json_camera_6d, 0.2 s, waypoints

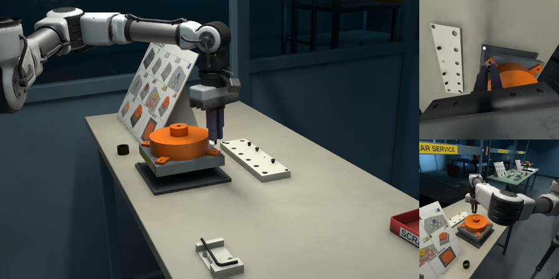R 14 -12 1174, 3 94 33, -73 24 -63, 8. Base. Camera 490, -3 -94 -33
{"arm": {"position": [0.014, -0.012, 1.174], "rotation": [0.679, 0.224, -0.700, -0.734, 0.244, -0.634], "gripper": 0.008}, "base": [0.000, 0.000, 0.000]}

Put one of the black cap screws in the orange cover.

{"arm": {"position": [0.013, -0.002, 1.176], "rotation": [0.677, 0.230, -0.699, -0.735, 0.240, -0.634], "gripper": 0.000}, "base": [0.000, 0.000, 0.000]}
